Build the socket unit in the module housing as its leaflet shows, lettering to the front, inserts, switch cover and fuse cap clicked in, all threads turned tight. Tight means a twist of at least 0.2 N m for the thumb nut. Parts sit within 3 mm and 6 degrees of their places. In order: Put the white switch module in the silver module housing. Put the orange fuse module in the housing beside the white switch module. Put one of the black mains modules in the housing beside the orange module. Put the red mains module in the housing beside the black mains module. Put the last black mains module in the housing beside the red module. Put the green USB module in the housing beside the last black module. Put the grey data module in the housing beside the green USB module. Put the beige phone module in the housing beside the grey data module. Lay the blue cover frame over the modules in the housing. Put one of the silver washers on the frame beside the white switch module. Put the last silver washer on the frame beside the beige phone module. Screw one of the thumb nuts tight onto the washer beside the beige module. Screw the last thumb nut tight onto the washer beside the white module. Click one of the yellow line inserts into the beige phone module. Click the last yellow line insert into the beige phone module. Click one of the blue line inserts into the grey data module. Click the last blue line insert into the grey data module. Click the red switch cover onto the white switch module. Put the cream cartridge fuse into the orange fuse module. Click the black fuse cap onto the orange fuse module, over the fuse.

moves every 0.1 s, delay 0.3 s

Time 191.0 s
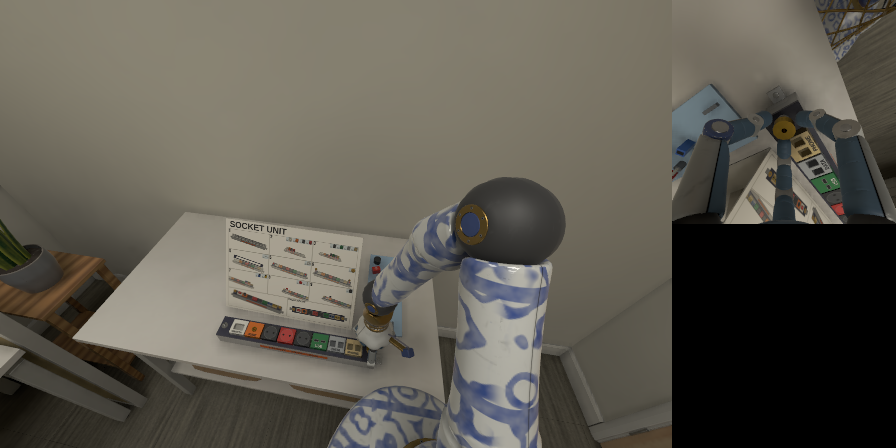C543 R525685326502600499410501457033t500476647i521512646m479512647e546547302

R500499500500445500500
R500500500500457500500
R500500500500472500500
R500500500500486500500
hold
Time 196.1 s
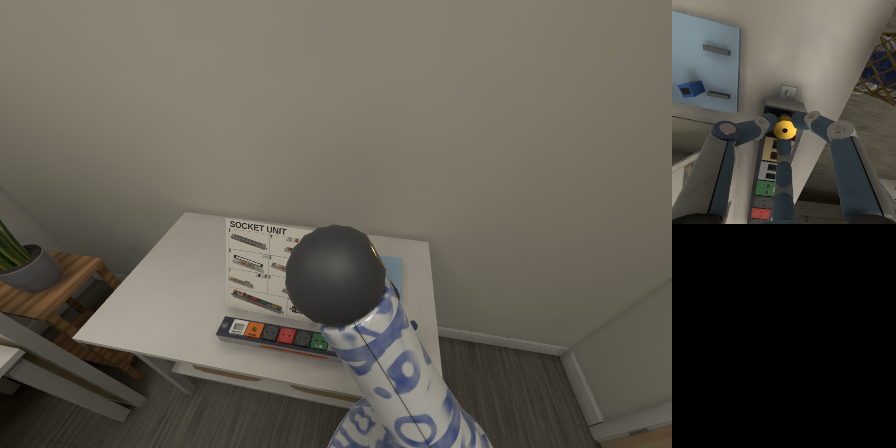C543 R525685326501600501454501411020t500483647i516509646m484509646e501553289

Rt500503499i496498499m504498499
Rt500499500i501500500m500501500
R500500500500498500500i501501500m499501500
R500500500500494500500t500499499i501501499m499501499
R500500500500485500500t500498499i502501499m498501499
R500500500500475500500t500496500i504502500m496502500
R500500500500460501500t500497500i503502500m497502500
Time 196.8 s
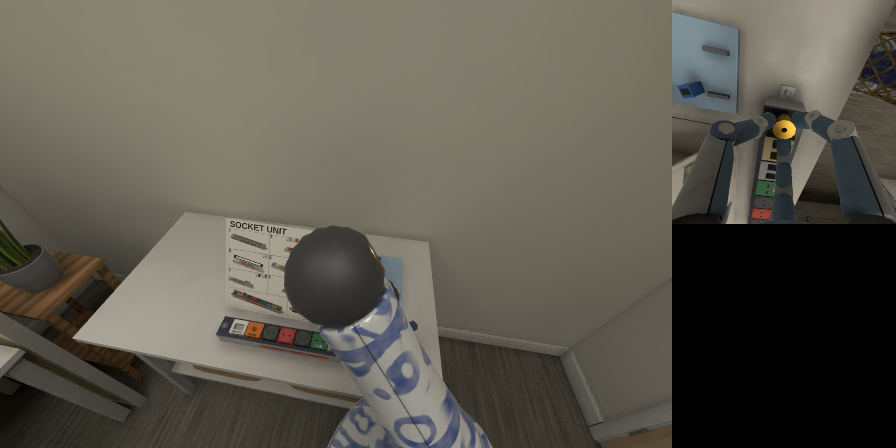C543 R525685326501600500456501410024t500480647i518510646m482510647e501553289

R500499500500448501500t500497500
R500499500500443500500i500501500
R500499500500443500500i500500501
R500500500500443501500i500500501
R501500500500442501500
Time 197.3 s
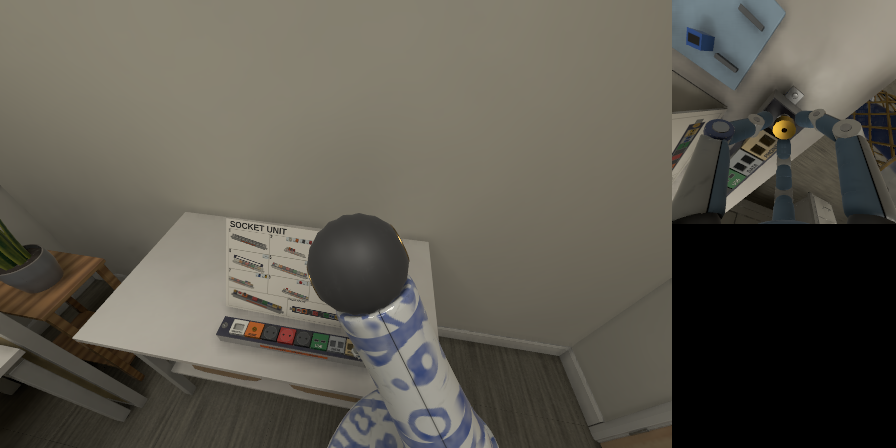C543 R525685326501600501513501401032t500476647i521512646m479512646e507550291

R500499500500442501500
R500499500500443501500
R501499501500443501500
R501500500500443500500
R500500500499442500500
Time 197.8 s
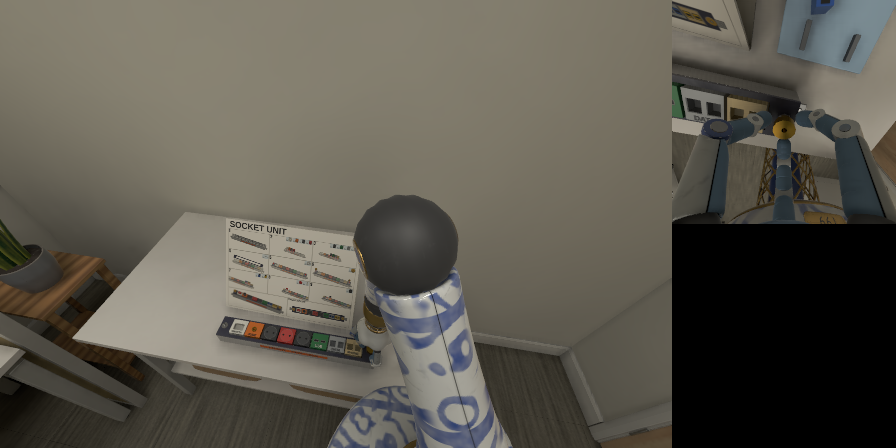C543 R525685326500600501597501477033t500476646i521512647m479512646e521547295

R500500500499443500500
R500500500500442501500
R500499500500442501500
R500499500499443500500
R500500500499443500500
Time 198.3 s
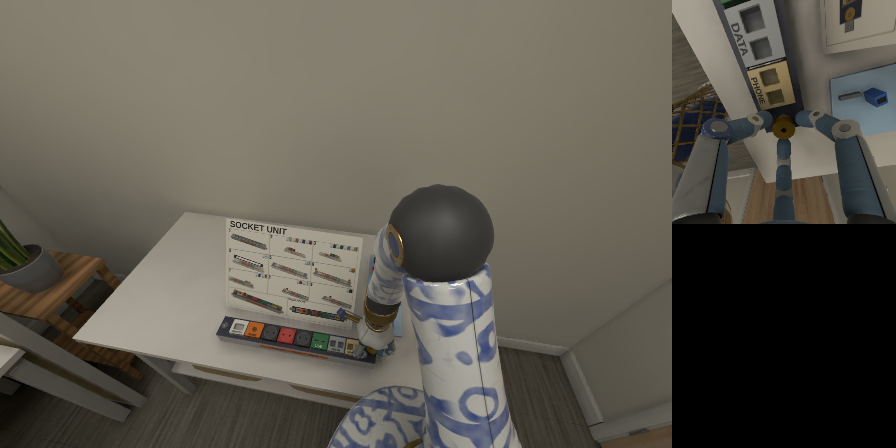C543 R525685326500600500574501568033t500476646i521512647m479512646e527546297

R500500500500443501500
R501500500500443501500
R501500500500443500500
R500500500499443500500
R500500499499443500500
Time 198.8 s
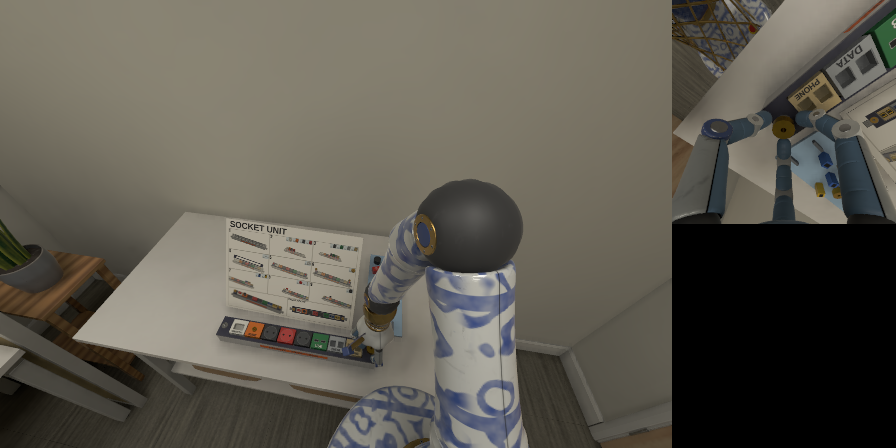C543 R525685326500600499463501593033t500476646i521512647m479512646e536546299

R500500500500443500500
R500500500500442500500
R500500500500443500500
R500499500499443500500
R500499499499443500500
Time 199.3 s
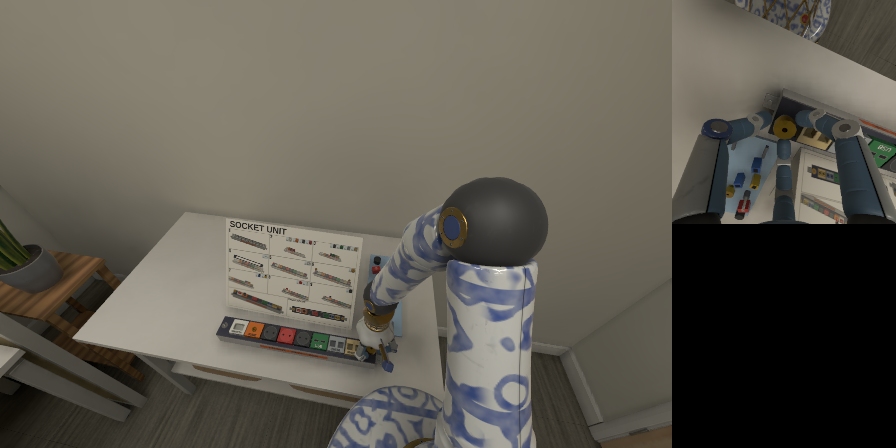C543 R525685326501600499402501520033t500476646i521512647m479512646e541547301

R500500499500443501500
R500500500500442501500
R500500500500442500500
R500500500500445500500
R500500500500457500500
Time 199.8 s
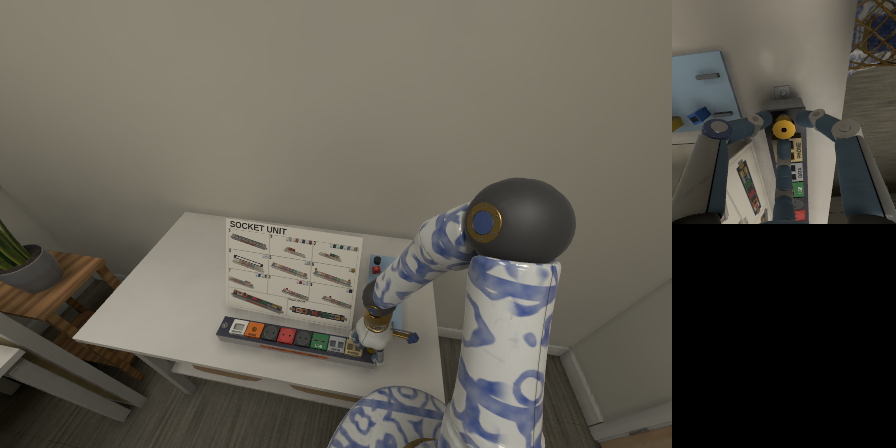C543 R525685326501600500436501423033t500476646i521512647m479512646e550548303

R501500500500472500500
R500500500500486500500
hold
hold
R501500500500500500500
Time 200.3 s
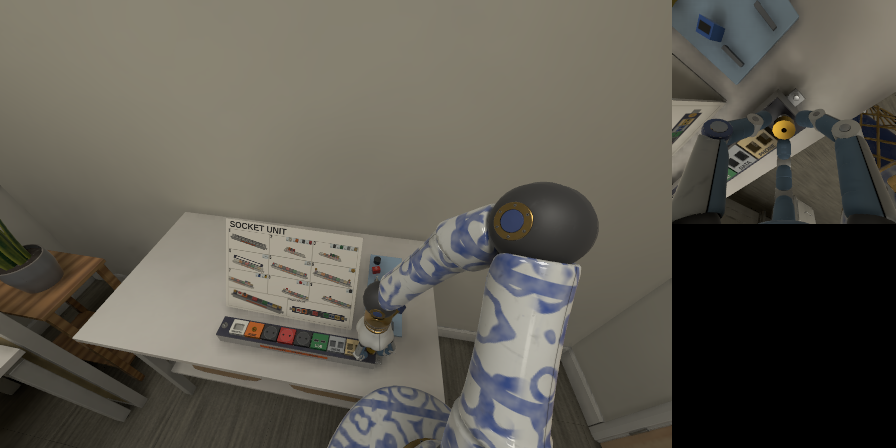C543 R525685326501600501519501402033t500476646i521512647m479512646e557551304

hold
hold
Rt500502500i497498500m502499500
R500499500500501500500t500505500i495497500m504498500
R500499500500502500500
R500500500500503500500t500505500i495497499m504498500
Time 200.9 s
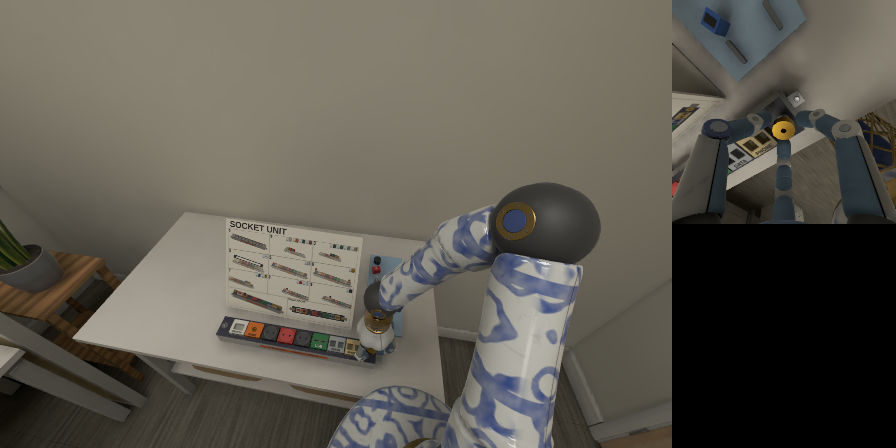C543 R525685326501600501523501403033t500476646i521512647m479512646e558551305

R500500500500505500500t500500501i495497500m504498500
R500500500500509500500t500501500i498499500m501499500
R500500500500517500500t500506497i493496496m506496497
R499500500500526500500t500511494i487493492m512492493
R499500500500539500500t500511495i485494492m513491493
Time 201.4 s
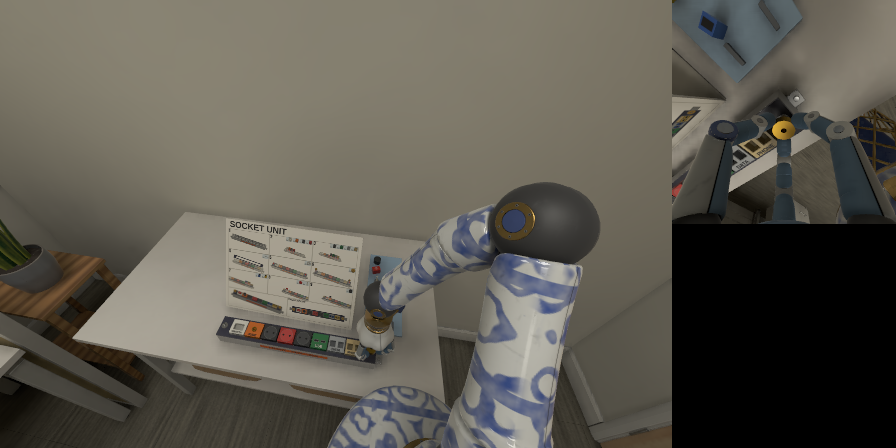C543 R525685326501600501518501402024t500480647i516509647m482510647e557551304

R499500500500551500500i484494492m513491492
R499499500501557500500t500511495i483494491m514490492
R499499500501558500500
R500499500500558500500i482495491m513489492
R500499501500558500500
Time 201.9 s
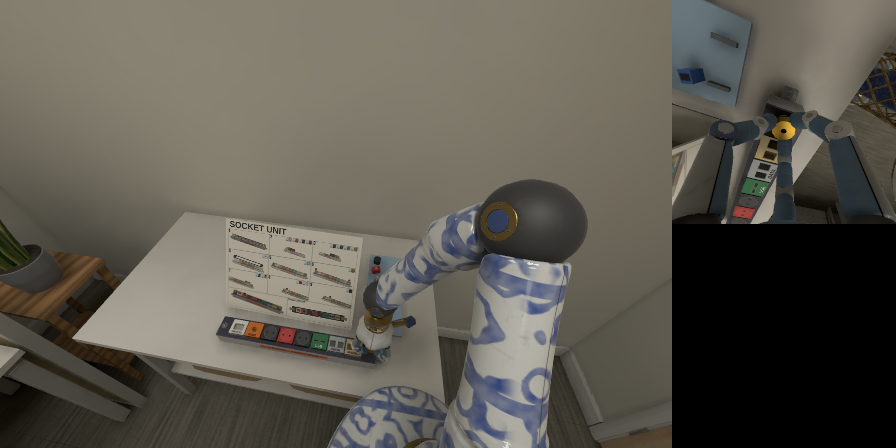C543 R525685326501600500458500409020t500482646i516507646m484510646e552549303

R499499501500557500500
R500499501500557500500
R500499501500558499500
R500499501500558499500
R500499501500558500500
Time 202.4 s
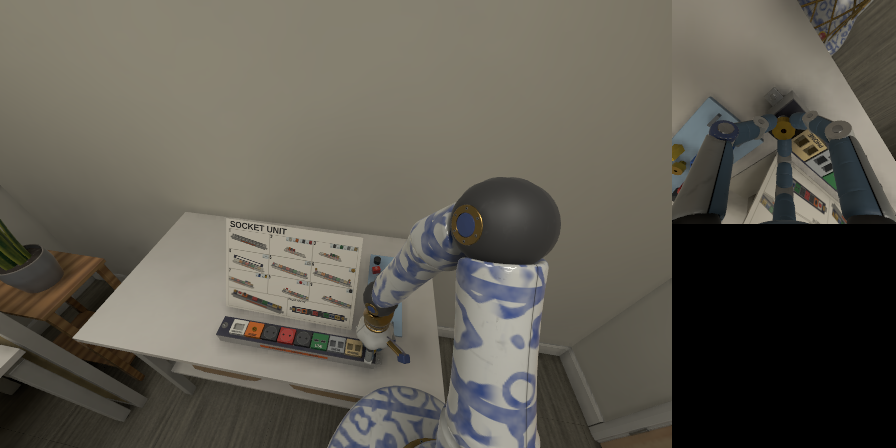C543 R525685326501600499400501494020t500482646i515507646m484510646e543547302

R501499501501558500500
R501500501501557500500i482496491
R501500501500557500500
R501499501500558500500
R501499500500558499500
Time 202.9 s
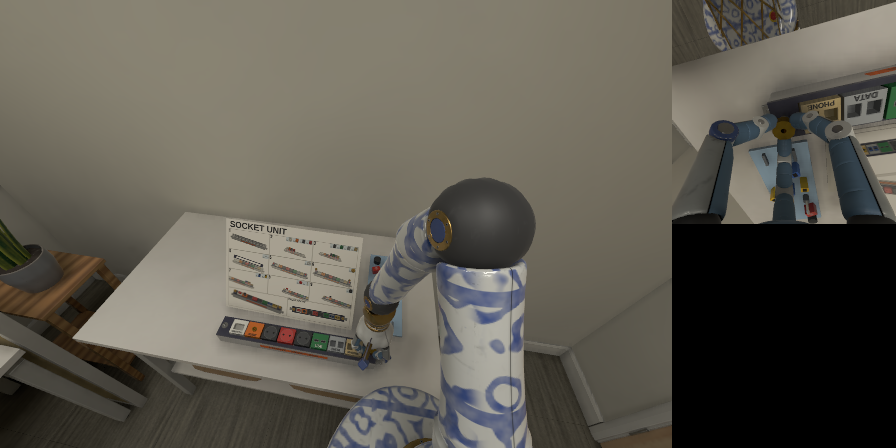C543 R525686326500600498448501586020t500482646i515507646m484510646e536546300

R501500500500558499500
R501500500500558500500
R501499499500558500500
R501500499500558499500
R501500499500557499500
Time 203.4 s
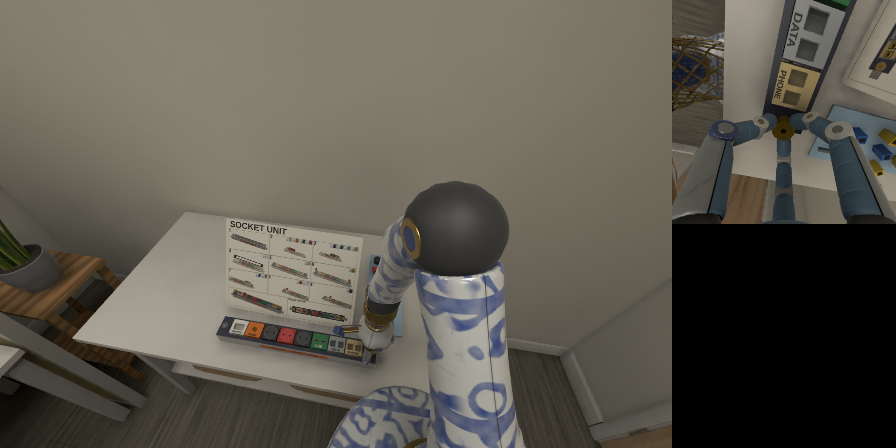C543 R525686326499600499551501586020t500482646i515508646m483510646e529546298

R501499499500557499500
R500500498500557500500i483496492m515489491
R500500498500557500500
R500500498500558499500
R499500498500557499500
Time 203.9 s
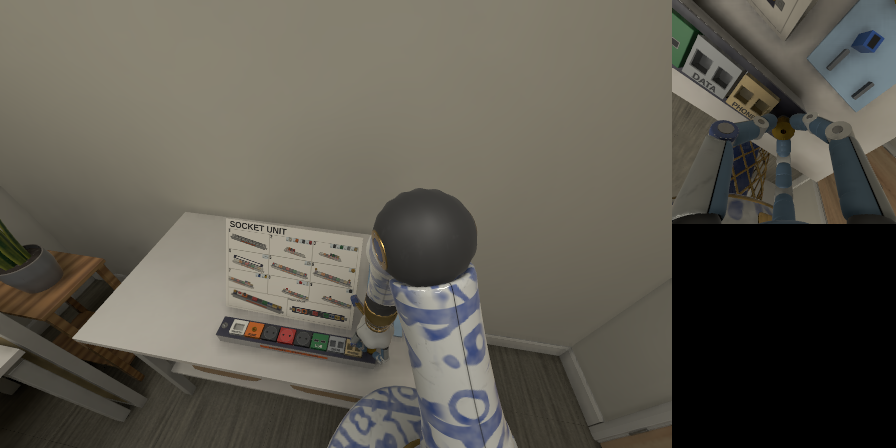C543 R525686326499600500600501494020t500482646i514508646m483509646e521547295

R499500499500557499500
R499500499499557499500
R498500499500557499500
R498500499500555500500
R498500499500543500500
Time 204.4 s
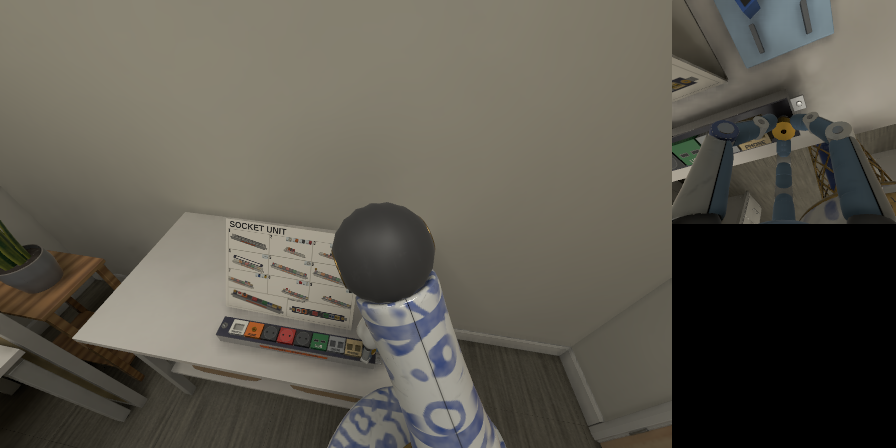C543 R525686326500600501542501409020t500483646i514508646m483510646e511549292

R498500500500528500500
R498500500500514500500
R498500500499505500500
Rm516490491
R498500500500499500500
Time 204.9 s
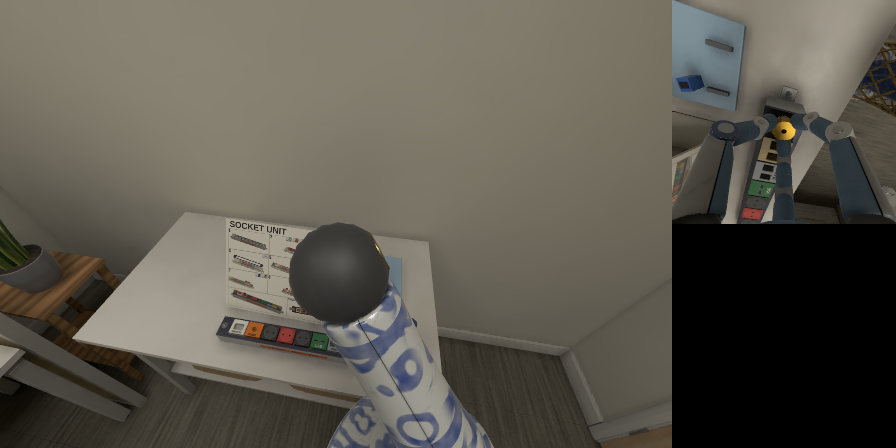C543 R526686326501600501456501410020t500483646i515509646m483510646e501553290

hold
hold
Rt500507497i487496494m512492494
R498500500500498500500t500502499i495499498m504497498
R498500500500496500500t500499500i500501500m499500500
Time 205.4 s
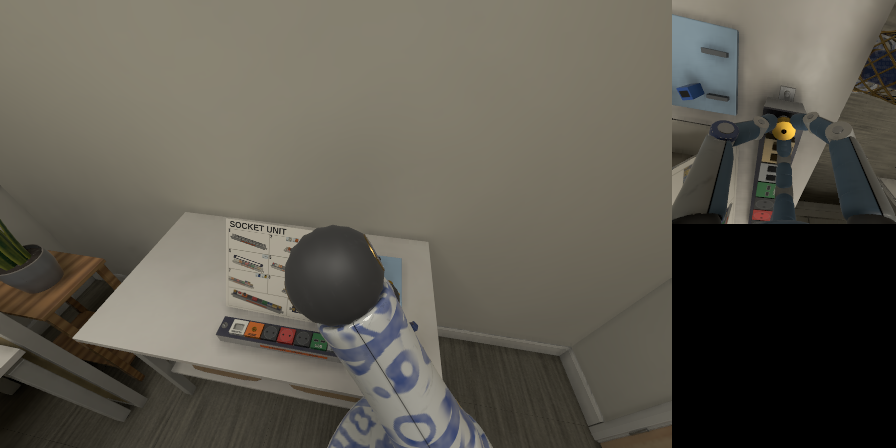C543 R526686326501600500454501411020t500483646i515509646m483510646e501554290

R498500500500493500500t500499500i501501500m499501500
R499500500500485500500t500499500i501501500m498501500
R499500500499474501500t500498500i501501500m498501500
R500500500499460501500t500498499i501501499m498501500
R500500500500448501500t500498499i501501499
R500500499500443501500t500499500
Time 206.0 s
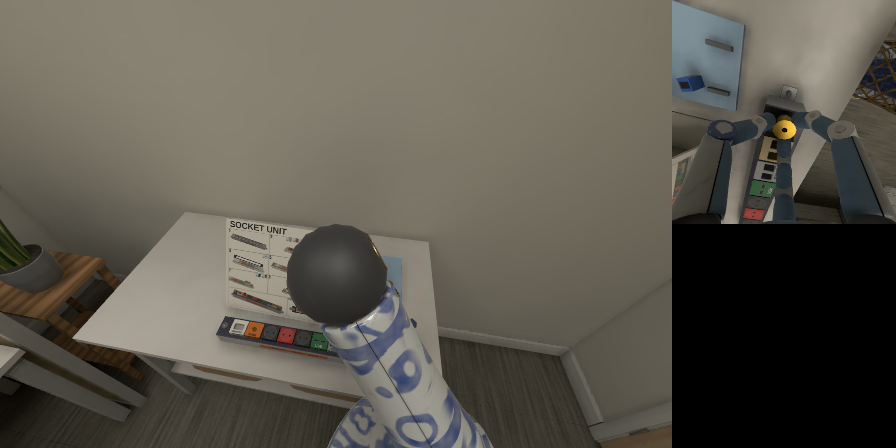C543 R525686326502600501469501405025t500480646i518510647m482511646e503552290

R500499500500442501500
R501499500500442500500i501500500
R501499500500442501500t500499500i502501500
R500500500500442501500t500499501m499501501
R500500500500442501500t500498501i502501501
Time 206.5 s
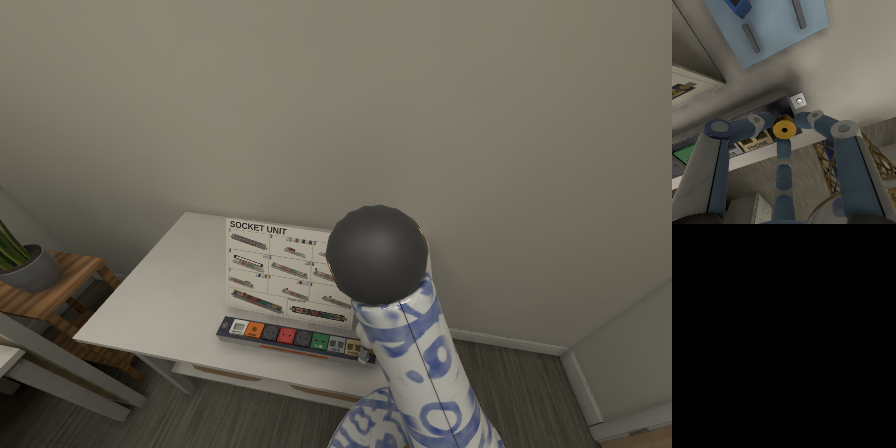C543 R525686326500600501554500416029t500478646i519511646m480511646e512549293

R500500500500442501500
R500500500500442501500
R500500500500443500500
R500500500500443500500
R500500500499443500500t500499500
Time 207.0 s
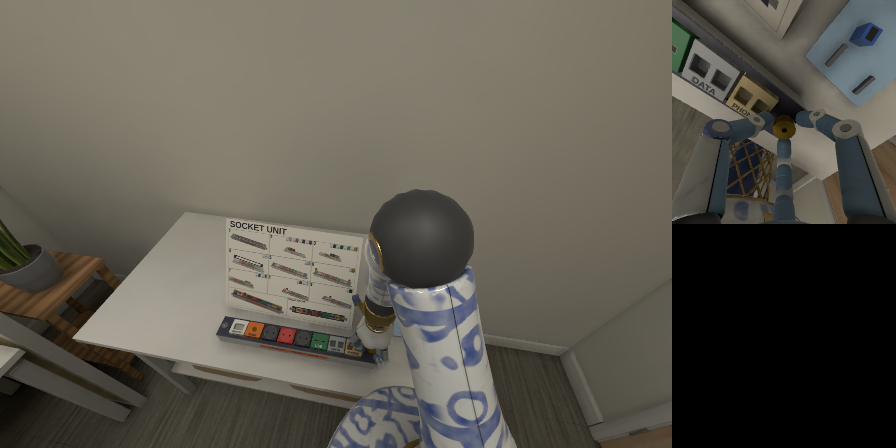C543 R525686326499600500598501521032t500477646i521512647m479512647e524547296

R501500500499443500500
R501500500499442501500
R500500500500443501500
R500500500500443501500
R500500499500442500500
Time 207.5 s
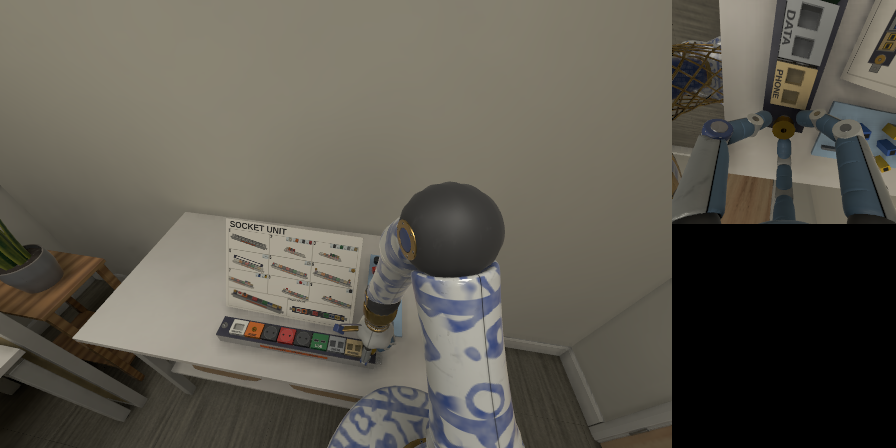C543 R525686326500600499537501593033t500475647i522513647m479512647e530546298

R500500500500442500500i501500500
R500500500499443500500
R500500500499443500500
R500500500500442500500
R500499500500443500500
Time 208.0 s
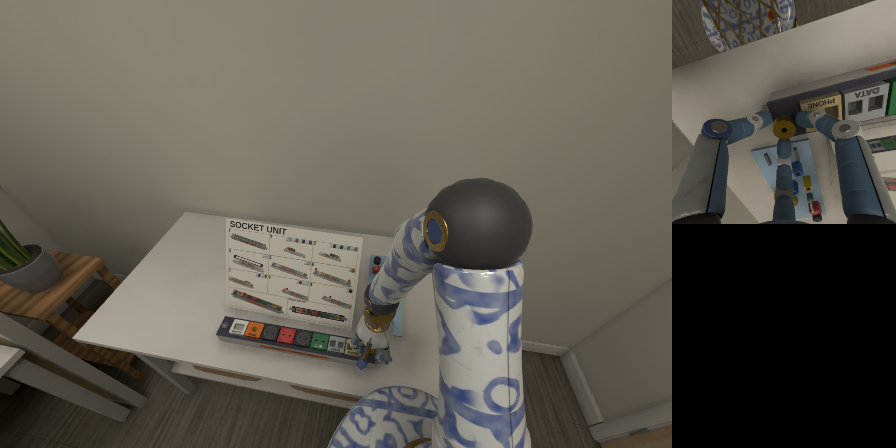C543 R525686326500600499434501575033t500475647i521512647m479512647e537547300

R500499500500443500500
R500500500500442500500
R500500499499442500500
R500500499499442500500
R501500500500443500500m499501500
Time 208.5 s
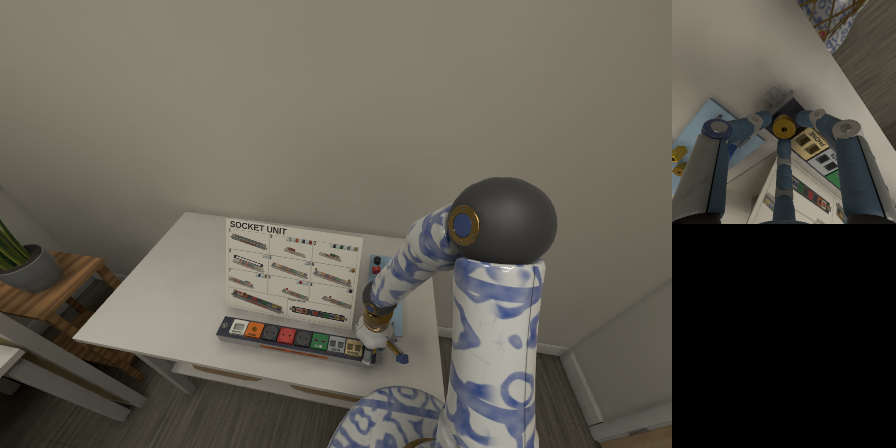C543 R525686326502600499403501476033t500475647i521512647m479512647e544547302

R500500500500443501500m499500500
R500500500499445501500
R501500500500457500500
R500500500500471500500
R500500500500486500500
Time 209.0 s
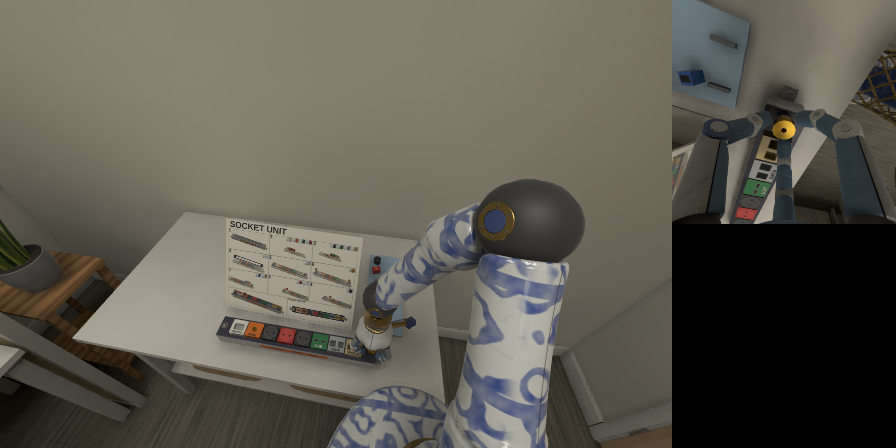C543 R525686326501600500477501403033t500475647i521512647m479512647e554550304

hold
hold
R500499499500500500500
hold
R500500500
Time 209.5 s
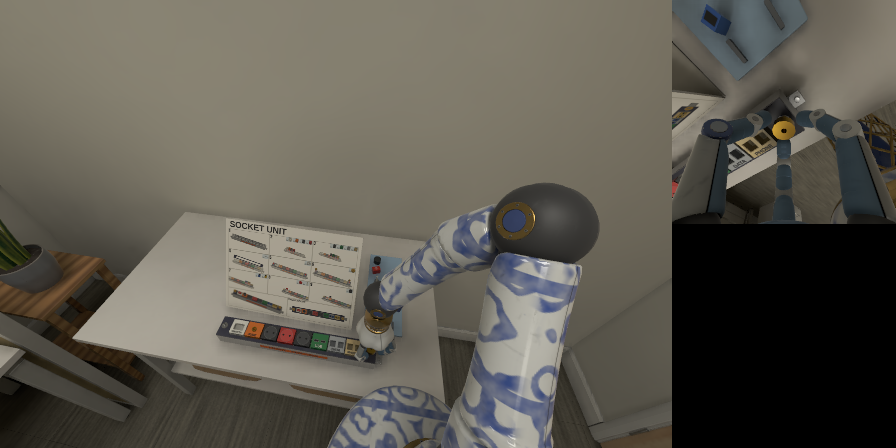C543 R525686326501600501524500403033t500475647i521512647m479512647e558551305

Rt500503500i497499500m503499500
Rt500505500i496497500m505498500
R500500500500501500500t500505500i496497500m505497500
R500500500500502500500t500505500i496497500m505497500
R500500500500503500500t500505500i495498500m505497500
R500499500500505500500t500501499i498500499m502499499
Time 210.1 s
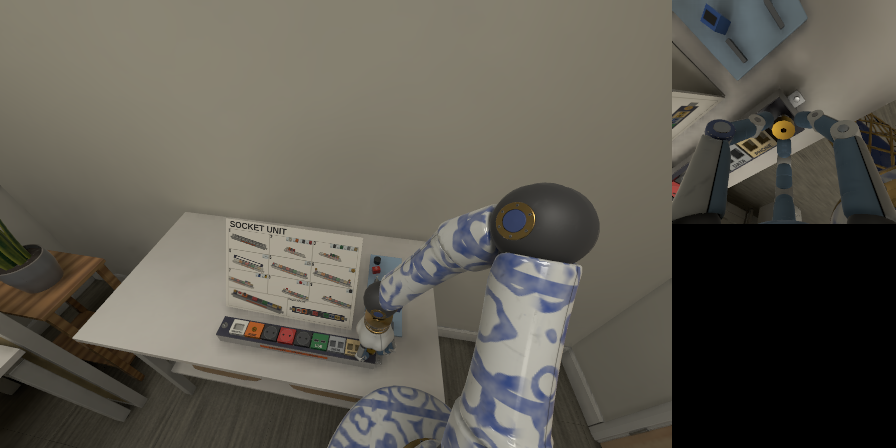C543 R525686325501600501524500403027t500479647i519511647m482511647e558551305

R500500500500509500500t500507496i491495495m509494494
R500500500500517500500t500513493i483491490m517489489
R500499500500526500500t500517491i478488486m522486486
R500499500501539500500i478489487m521486487
R500499500501551500500
